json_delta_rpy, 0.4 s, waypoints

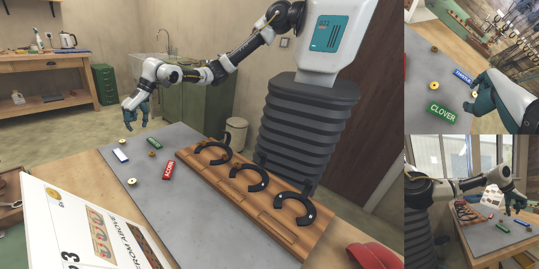R 498 -503 100, -1 1 -100, 97 -23 -1, 23, tips 15 21 124, 15 73 125, 6 44 74, -10 40 66, -22 39 60. Base. Camera 910 48 447, -73 -46 -50, -55 83 5

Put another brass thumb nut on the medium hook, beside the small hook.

{"arm": {"position": {"x": 38.1, "y": -64.0, "z": -21.1}, "rotation": {"roll": -0.2, "pitch": -0.3, "yaw": 0.5}, "thumb": {"thumb_x": 0.1, "thumb_y": -0.2, "thumb_z": 0.0}, "index": {"index_x": 0.4, "index_y": 0.1, "index_z": -0.1}, "middle": {"middle_x": -0.1, "middle_y": 0.2, "middle_z": 0.4}, "ring": {"ring_x": 0.0, "ring_y": 0.0, "ring_z": -0.8}, "little": {"little_x": 0.2, "little_y": 0.1, "little_z": 0.0}}, "base": {"forward": -0.1, "left": -0.8, "turn_left": 0.0}}
